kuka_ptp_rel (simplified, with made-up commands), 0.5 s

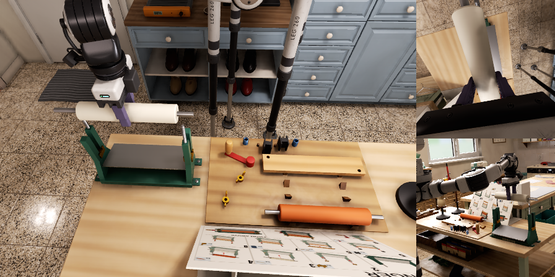R joints 65 99 -79 99 101 -99 108, 730 -123 264, 0 1 -100, -95 -32 0, 44. Torso joints 663. Base. Camera 1031 214 707, -55 -25 -80, -38 92 -2

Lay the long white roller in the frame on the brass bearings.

PTP_REL {A1 0.00, A2 -0.10, A3 -0.40, A4 -0.25, A5 -0.19, A6 0.32, A7 -0.33}
GRIP(34.9)
SET_torso({t1 -1.4})
